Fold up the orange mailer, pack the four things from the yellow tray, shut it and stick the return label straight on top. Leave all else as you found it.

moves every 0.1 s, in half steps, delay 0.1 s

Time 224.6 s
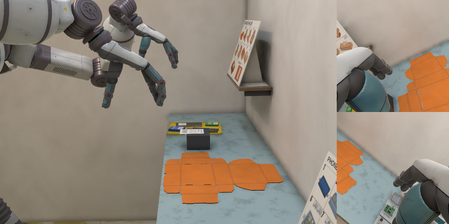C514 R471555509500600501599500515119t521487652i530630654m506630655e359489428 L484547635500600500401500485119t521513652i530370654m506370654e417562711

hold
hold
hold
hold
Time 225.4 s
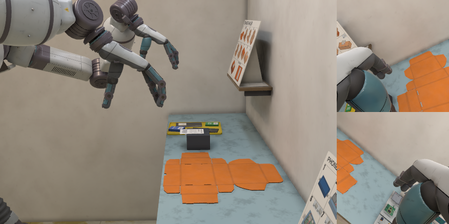C514 R471556510499600501599501515119t521487652i530630654m506630655e360490427 L484548635499600500401499485118t541503655i530366652m506365654e416564710

Lt505397443m501464480
Lt480431458i503484485m501476481
Lt475467480i501493493m500487488
Lt486490495i500498497
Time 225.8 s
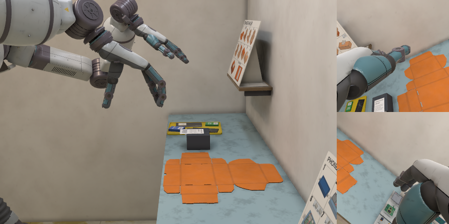C514 R471555510499600501599501515119t521487652i530630654m506630655e360490427 L484548635499600500401499485040t588383597i537329627m506317632e416564710

Lt493496498i501495494m500498498
Rt511506502i500505498m500502500
Rt549536500i502514494m500514498
Rt572573482i505532481m500533491
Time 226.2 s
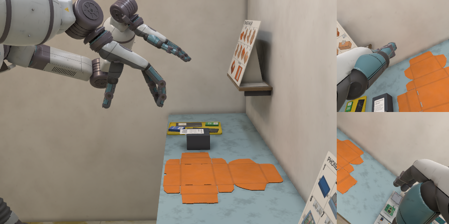C514 R471555510499600501599501515119t524488652i530630653m506631655e360490427 L484548635499600500401499485034t573372592i537326624m506311626e416564710

Rt557600456i507541470m500542483 Li500500499
Rt505603443m501536480
Rt480569458i503516485m501525481 Li500500499
Rt476533480i501507493m500513488 Li500495494
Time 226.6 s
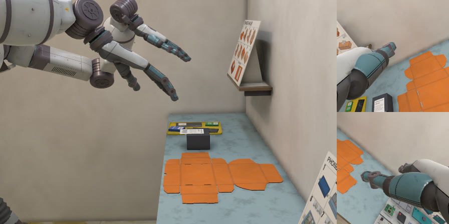C514 R471555510499600501599501515058t600593612i536668630m506676638e360490427 L484548635499600500401499485033t573372592i537328626m506311626e416564710

Rt486510495i500502497
Rt492504499i501505494m500502498
R502500499
R502502499 Li500500499
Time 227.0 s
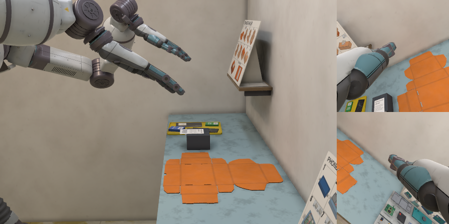C514 R471555510499600501599501515033t574627592i537672626m506689626e360490427 L484548635499600500401499485034t573372592i537325623m506311626e416564710

R503506498t499501499e502514496
R507510496t500501500i500500499e503524493 Li500500499
R510514493e504530492 Li501495493
R512518492500498500500i500500499e507538493
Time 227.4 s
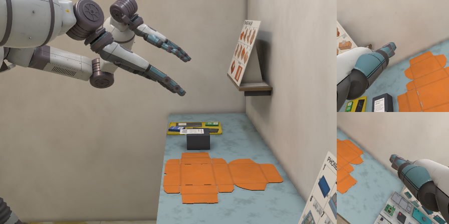C514 R472556509499600501599501515033t573628592i537674624m506690626e361492427 L484548635499600500401500485032t573372592i537329627m506311626e416563710

R514522493501498497500t498501500i500505494e507544493
R516528492501498497500t492503500e506552491
R516532492502498499500t495502500e510560493
R519538492500496500500t499500500e513564494
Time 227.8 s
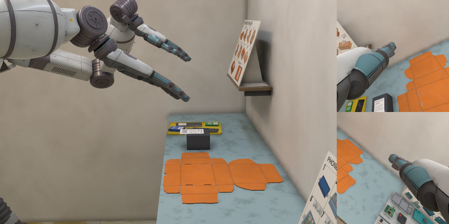C514 R474561507500600501599499516033t572628592i537674624m506690626e362501425 L484548635499600500401499485033t573372592i537326624m506311626e416564710

R521542495t503499500i500499500e515574494
R524548496500496500500
R523552499t501500500
R524556503500496500500i501506492e521584505
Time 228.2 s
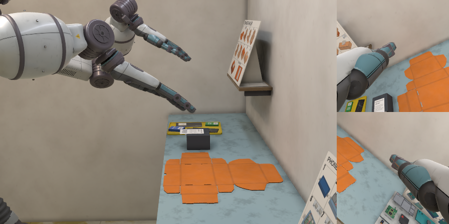C514 R479569506500600502598499518032t573628592i537671627m506690626e365516424 L484548635500600500401500485033t573372592i537326624m506311626e416563710

R524558508499496498500t501500500e521582510
R525560512499494498500t501499500e521584513
R524566518500494500500t501500500e522596519
R523570523500494500500t499501500e524600525
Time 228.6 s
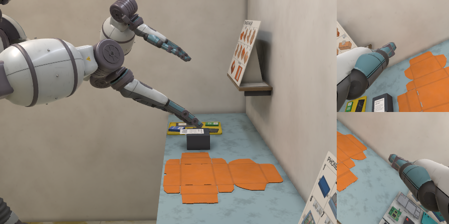C514 R484581507500600502598499522034t575627592i537674624m506690626e370534426 L484548635500600500401500485033t573372592i537326624m506311626e416563710

R523568530500494500500t497502500e525596529
R521570534498492501500t499500500e526594535
R520570540498492501500t501500500i500499500e527594540
R520566544498492501500t498501500e528590544
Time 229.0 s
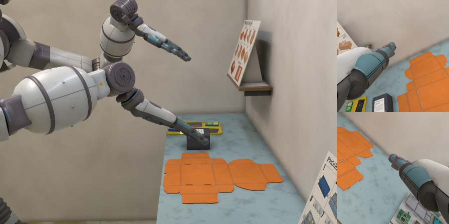C514 R488596513499600502596500526034t575627592i537674624m506690626e375555432 L484548635499600500401500485033t573372592i537326624m506311626e416563710

R518566551498492501500t499501500i501504494e527586547
R517562554498490501500e526580550
R512562557498490501500e525578551
R513554559497492499500t498501500e524572554
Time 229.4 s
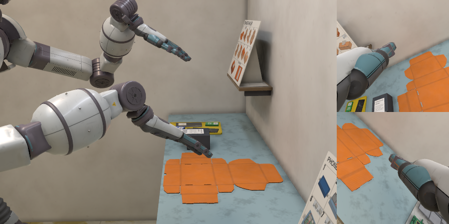C514 R492610523497600502595502532033t574627592i537673625m506690626e381573442 L484548635499600500401499485033t573372592i537326624m506311626e416563710

R510552561498492501500i500504495e523568555
R509546559498490501500e522560553
R506544559498490501500t501500500i500499500e519556553
R505538557497492499500i500499500e518550551
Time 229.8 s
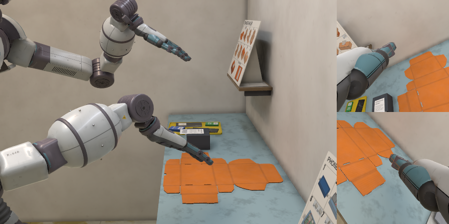C514 R494620535496600500592504538033t573628592i537674623m506690626e386587453 L484548635499600500401500485033t573372592i537326624m506311626e416563710

R505532554497492499500t501499500e515542548
R502530549498492501500i501506492e515538543
R501524545500494500500t498501500e511532538
R501520538499496498500e510526532
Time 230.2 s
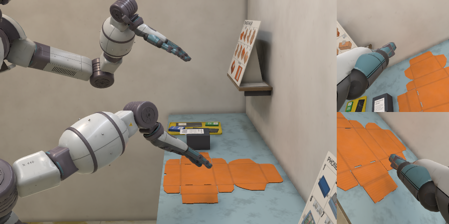C514 R495628546495600499590505544033t574627591i537671627m506690626e390596463 L484548635499600500401500485033t573372592i537326624m506311626e416563710

R502514532499496498500e509520528
R500512524498496501500t499500500i500504495e506516523
R500508517t501500500
R501504509500498500500t499500500i500499500
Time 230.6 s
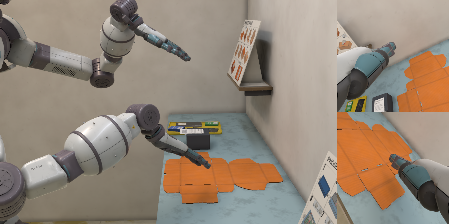C514 R496631553495600498588505546033t573628592i537674624m506690626e392600469 L484548635499600500401499485033t573372592i537326624m506311626e416564710

R501502504i500499500
hold
Ri501506492
hold
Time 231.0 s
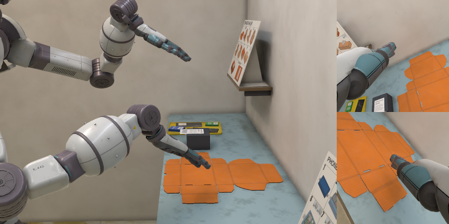C514 R496632554495600497588505547031t572628591i537670628m506690626e392601470 L484548635499600500401499485033t573372592i537326624m506311626e416563710

L499510503e495498511
R500506500 L502544513500502500500e471490546
R500510500i500504495 L504582524501504502500e447478579
R499512503 L504600531498506501500e436476584
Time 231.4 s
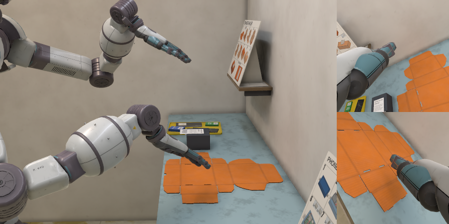C514 R496632554495600498588505547033t572628591i537674624m506690626e392601470 L485552635499600500401499486033t573372592i537326624m506311626e414563714

R499510503 L502602532498506501500e438502566
R500514500i500499500 L502604532498506501500e441530545
R501512497 L505604528498506501500e444542531
R502512499 L505602528498504501500e445540525
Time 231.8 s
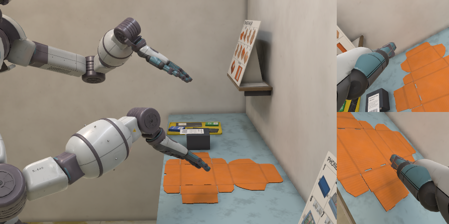C514 R496634555495600498588505547033t572628591i537673624m506690626e391602470 L485572642498600501401498490033t573372592i537326624m506311626e403562727

R500512500i501506492 L505602528498504501500e446546520
R498514501 L503604529498506501500e446554513
R500514500 L503606529498506501500e447548512
R500512500499500498500 L505602528500506500500e451536514
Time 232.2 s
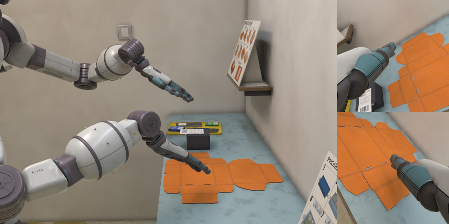C514 R496637554495600498588505547033t572628591i537673625m506690626e390603470 L486593647496600500400496494033t573372592i537326624m506311626e392572731

R500512500 L505602528500504500500e454528514
R500512500i500499500 L503604529500504500500
R502510499i500503495 L505602528498506501500
R500512500 L505602528
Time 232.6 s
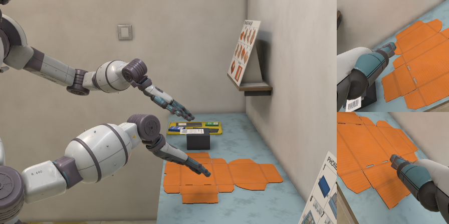C514 R496639554496600497588505547033t572628591i537673625m506690626e390603471 L487614653496600501400496497033t573372592i537326624m506311626e383578733

R500512500 L503602529500506500500
R500512500500502500500 L503602529499506498500e469520504
R500510500 L504592527499504498500e476516504
R498508501 L501558516500502500500e486512500
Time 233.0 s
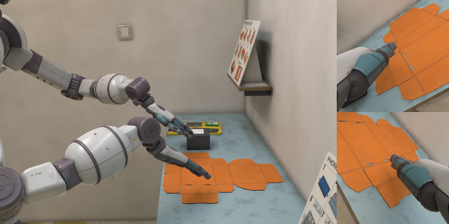C514 R496642554496600497588505547033t572628591i537674624m506690626e389604471 L488635659495600501400495502033t573372592i537326624m506311626e376583734

L501520504
hold
hold
hold
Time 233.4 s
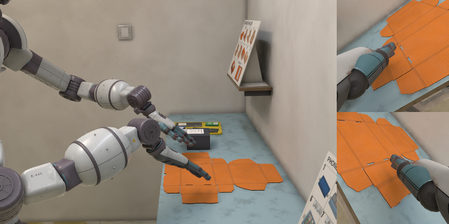C514 R496643554496600497588505546033t572628591i537674624m506690626e389604471 L488643661494600501400494503033t573372592i537326624m506311626e375585734

hold
R501500502
hold
hold
R502504499 L500506500
